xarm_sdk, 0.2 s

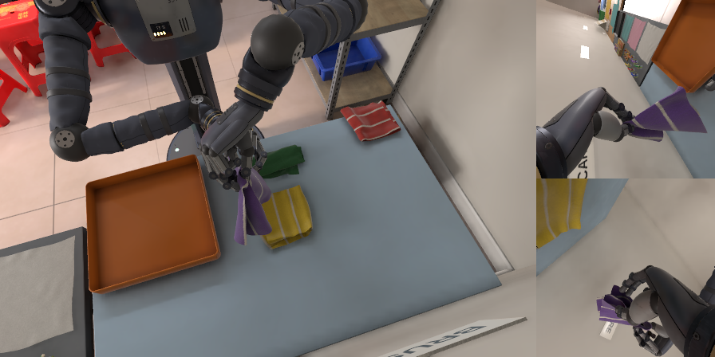R 558 74 226, 97 -21 11, 21 98 0, 26, tips 15 27 125, 24 67 125, 6 68 125, -10 40 66, -21 39 60. L 660 48 383, 58 0 -81, 1 100 0, 0, tips 14 -34 125, 25 -47 125, 8 -49 126, -10 -43 56, -22 -42 51. Base. Camera 900 45 847, -44 11 -89, 30 95 -3
right.set_servo_cartesian([558.4, 73.8, 226.3, 0.2, 83.4, -12.0])
right.set_gripper_position(228)
right.move_thumb(15.2, 26.6, 124.6)
right.move_index(23.9, 66.9, 125.1)
right.move_middle(6.3, 67.7, 124.9)
right.move_ring(-10.1, 40.3, 65.9)
right.move_little(-21.4, 39.4, 59.9)
left.set_servo_cartesian([660.3, 48.2, 383.1, 179.9, 35.6, 179.4])
left.set_gripper_position(0)
left.move_thumb(14.4, -34.0, 125.3)
left.move_index(25.0, -47.0, 124.6)
left.move_middle(8.2, -48.9, 125.9)
left.move_ring(-10.1, -42.9, 55.7)
left.move_little(-21.8, -41.6, 50.9)
base.move(0.0, 0.0, 0.0)

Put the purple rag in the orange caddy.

right.set_servo_cartesian([559.9, 75.9, 227.0, 0.8, 80.9, -11.8])
right.move_thumb(15.3, 26.4, 123.9)
right.move_index(24.0, 67.1, 125.1)
right.move_middle(6.3, 67.1, 125.0)
right.move_ring(-10.2, 40.8, 66.0)
right.move_little(-21.1, 38.9, 59.7)
left.set_servo_cartesian([661.5, 49.0, 387.8, 179.9, 35.4, 179.3])
left.move_thumb(16.3, -53.7, 118.6)
left.move_index(21.1, -39.5, 121.2)
left.move_middle(5.8, -40.1, 121.1)
left.move_ring(-10.6, -42.3, 56.1)
left.move_little(-21.4, -41.6, 50.9)
